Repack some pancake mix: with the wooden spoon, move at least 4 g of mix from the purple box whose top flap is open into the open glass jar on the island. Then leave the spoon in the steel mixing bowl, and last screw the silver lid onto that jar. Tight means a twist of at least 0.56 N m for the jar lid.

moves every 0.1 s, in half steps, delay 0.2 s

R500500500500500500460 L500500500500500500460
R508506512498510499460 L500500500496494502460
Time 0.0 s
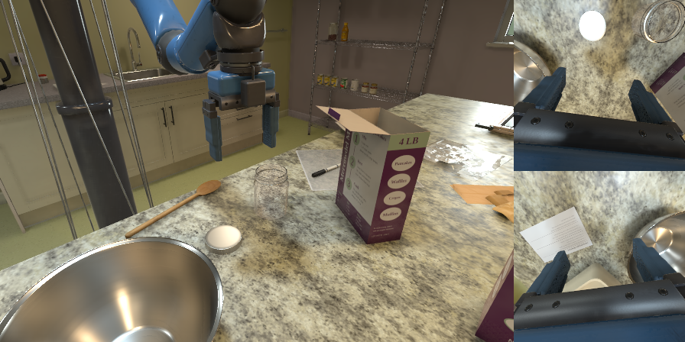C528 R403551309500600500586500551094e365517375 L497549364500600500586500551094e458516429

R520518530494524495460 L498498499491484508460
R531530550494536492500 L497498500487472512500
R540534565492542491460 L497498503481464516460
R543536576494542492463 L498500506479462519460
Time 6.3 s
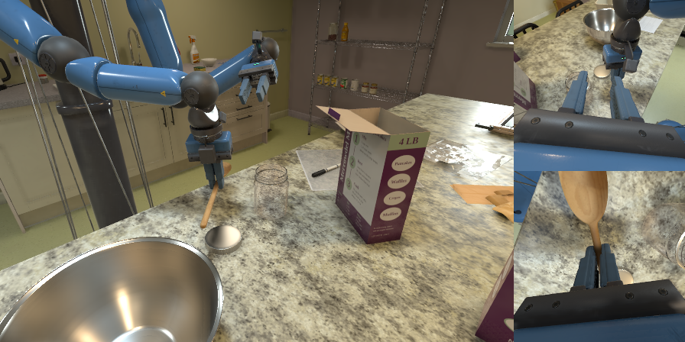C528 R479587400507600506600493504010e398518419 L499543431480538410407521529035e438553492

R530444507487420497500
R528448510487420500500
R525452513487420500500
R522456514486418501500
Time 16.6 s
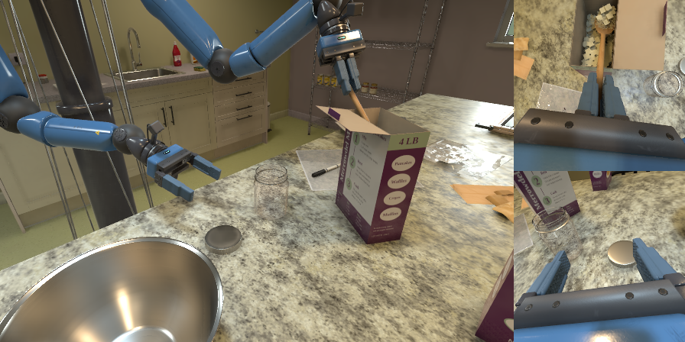C528 R474582390584531456454500411094e347553434 L557536416522580444403518487011e479530472

L497498510487500497500
L497500510485500496500
L498502512483500496500
L497504513481500497500
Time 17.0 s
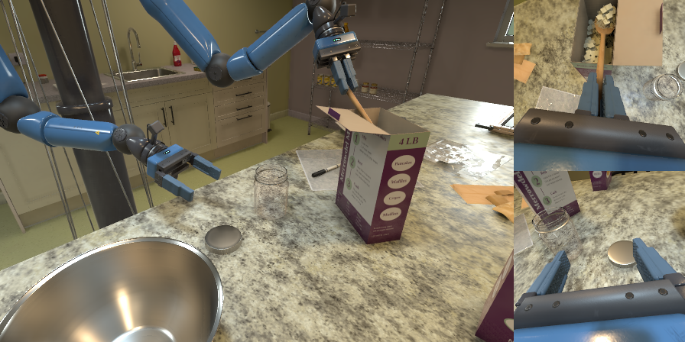C528 R474582390584531456454500411094e347553434 L556536418524573437403519485011e476533476

L498502514480498502500
L498504514477496509500
L500504516476494516500
L500504516475494521500
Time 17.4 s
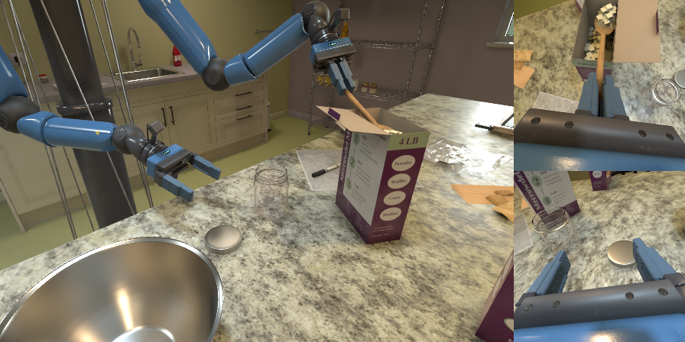C528 R473582390584531456454500411094e347553434 L556537421525564427403516481011e473537480

L501504514476496516500
L501506517475498508500
L501508517476498501500
L501508517477500493500
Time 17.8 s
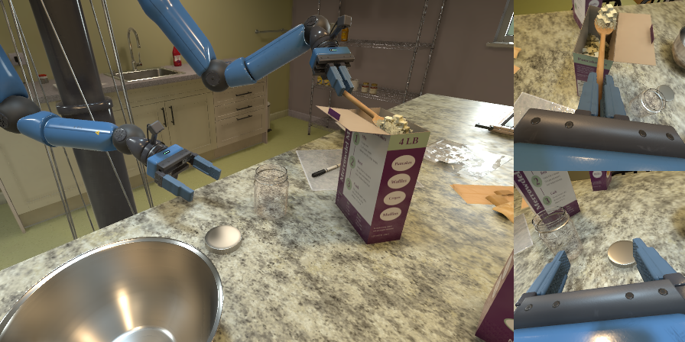C528 R474582390584531456454500411094e347553434 L556538424520552417403500476011e472538485

L501506511481500492500
L502504507487500494500
L502500504493500496500
hold
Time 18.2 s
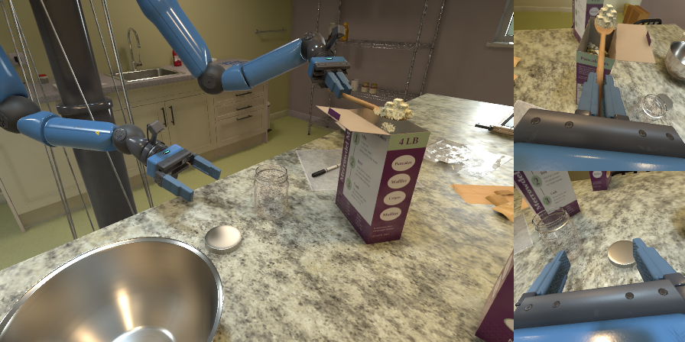C528 R474582390584531456454500411094e347553434 L556540428522537410403499476011e468541489

hold
hold
hold
hold
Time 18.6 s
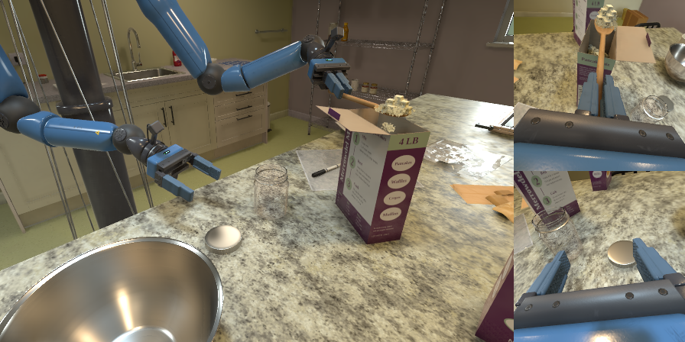C528 R474582390584531456454500411094e347553434 L557540428522535409403500476011e467542489

L498498499
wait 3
L486490504500502500500
L471480507500506500500
L460476511501506498500
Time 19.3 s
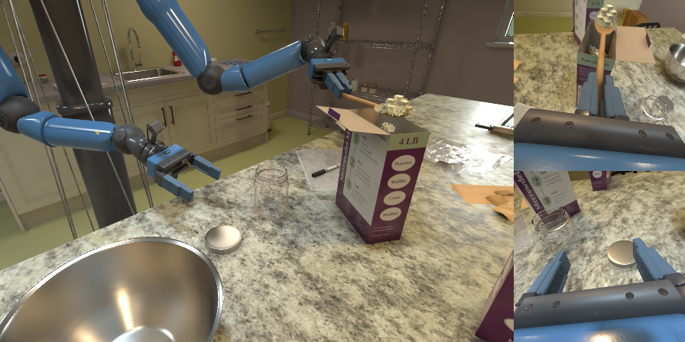C528 R474582390584531456454500411094e347553434 L556540428522535409403500476011e467542489

L456474512500506497500
L448472512498508499500
L438474511500510500500
L434480513502508501500
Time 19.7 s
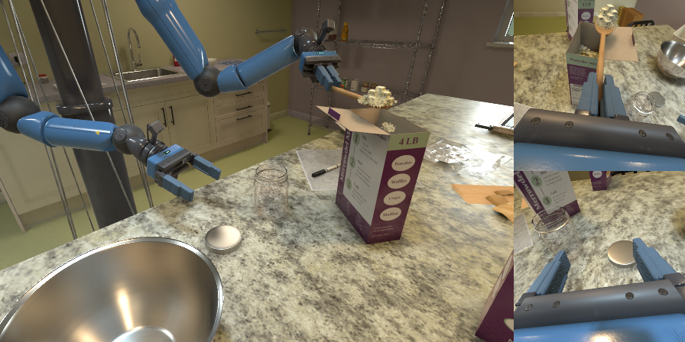C528 R474582390584531456454500411094e347553434 L549535430519536409402501480011e463544490

L434488513500508500500
L433502514501508498500
L435514516501506498500
L442528516500504500500
